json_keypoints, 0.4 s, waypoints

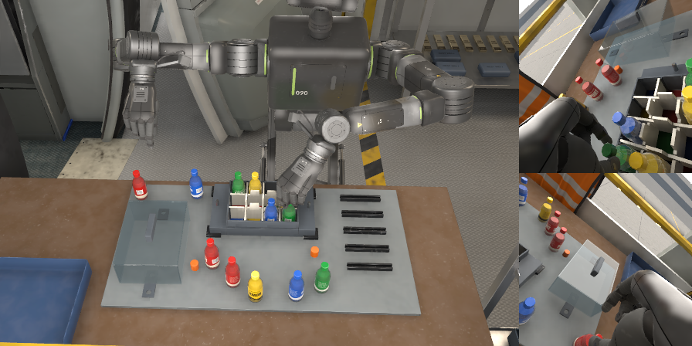R 400 -428 214, 6 0 -100, 100 0 6, 20, tips 15 23 125, 15 71 125, 6 44 75, -10 40 66, -22 39 60. L 514 -83 113, 5 -3 -100, -71 71 -6, 7, tips 15 -30 124, 16 -60 125, 7 -45 62, -9 -43 56, -22 -42 51. Base. Camera 1336 -132 1087, -69 -2 -73, -3 100 0
{"right": {"points": [393.2, -428.4, 333.6, 379.9, -428.2, 212.7, 419.8, -428.2, 214.9], "thumb": [14.6, 22.6, 124.7], "index": [15.2, 71.4, 125.4], "middle": [6.3, 43.6, 74.5], "ring": [-10.1, 39.9, 66.2], "little": [-21.6, 39.4, 59.7]}, "left": {"points": [508.1, -78.8, 232.3, 504.3, -73.1, 111.7, 523.5, -92.3, 113.3], "thumb": [15.3, -30.2, 124.2], "index": [15.8, -60.1, 125.4], "middle": [6.7, -44.8, 62.3], "ring": [-9.4, -42.9, 55.6], "little": [-21.9, -41.5, 50.9]}, "base": [0.0, 0.0, 0.000]}

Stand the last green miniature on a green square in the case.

{"right": {"points": [393.2, -428.2, 333.7, 380.1, -428.0, 212.8, 419.7, -427.9, 215.0], "thumb": [14.8, 22.5, 124.7], "index": [15.1, 71.7, 125.4], "middle": [6.3, 43.6, 74.6], "little": [-21.4, 39.4, 59.8]}, "left": {"points": [520.1, -74.4, 259.7, 511.0, -65.6, 138.8, 541.2, -89.2, 141.0], "thumb": [15.3, -22.7, 124.2], "index": [14.8, -69.7, 125.6], "middle": [6.8, -43.6, 70.2], "ring": [-10.3, -40.2, 63.5], "little": [-20.9, -39.2, 57.5]}, "base": [0.1, 0.1, 0.000]}
